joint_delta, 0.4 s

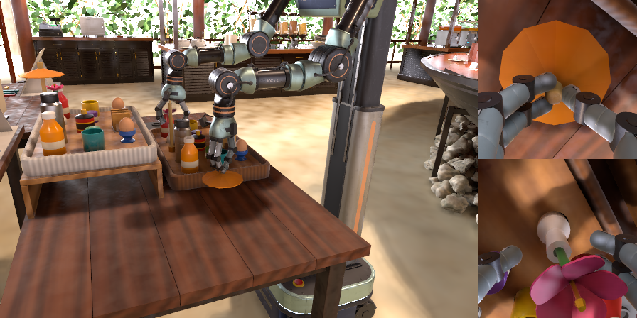R joints 26 -2 60 -4 -80 31, 577 -221 878, 10 -2 -99, 87 -49 10, 58, tips 0 -40 145, 12 36 145, -12 36 145. L joints 19 0 69 0 -87 31, 519 233 868, 0 0 -100, -86 -52 0, 5, tips 0 12 145, 12 -9 147, -12 -11 146. Torso joints 890. Base. Camera 817 1112 1259, -34 -86 -37, -93 36 3

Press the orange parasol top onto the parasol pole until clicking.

R500500501500500500513t500496500i500508501m500508501 L598500522500380495495t500492497i500507497m500506498 B500500500
